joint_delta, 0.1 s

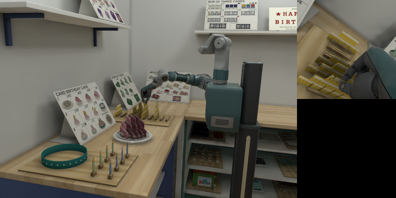R joints 97 81 -86 114 68 -67 43, 529 -342 126, 7 0 -100, 99 -11 7, 0, tips 15 42 124, 16 55 126, 7 43 71, -10 40 63, -21 39 57. Torso joints 533. Base. Camera 84 1333 504, 24 -95 -20, -97 -25 2

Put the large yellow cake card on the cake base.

R572486486486535455482500t500505499i500495498m500500498r500501499l501501499 B500500500
